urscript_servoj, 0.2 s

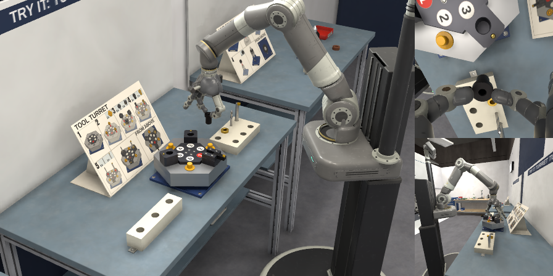R joints 13 28 -28 106 2 59 -10, 483 -306 984, 0 1 -100, 57 -82 0, 25, tips 0 -27 158, 30 108 171, 0 21 160, -30 95 176. Torso joints 773. Base. Camera 699 1713 2133, -9 -84 -53, -99 10 1
servoj([0.2355, 0.4880, -0.4892, 1.8518, 0.0263, 1.0231, -0.1787])
rq_move(214)
set_thumb([0.000, -0.027, 0.158])
set_index([0.030, 0.108, 0.171])
set_middle([0.000, 0.021, 0.160])
set_ring([-0.030, 0.095, 0.176])
set_torso([0.773])
set_base([0.000, 0.000, 0.0000])

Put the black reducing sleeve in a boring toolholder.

servoj([0.1593, 0.4897, -0.4642, 1.8057, -0.0184, 1.0742, -0.1474])
rq_move(239)
set_thumb([0.000, -0.013, 0.151])
set_index([0.030, 0.109, 0.170])
set_middle([0.000, 0.002, 0.150])
set_ring([-0.030, 0.096, 0.176])
set_base([0.000, 0.000, -0.0002])
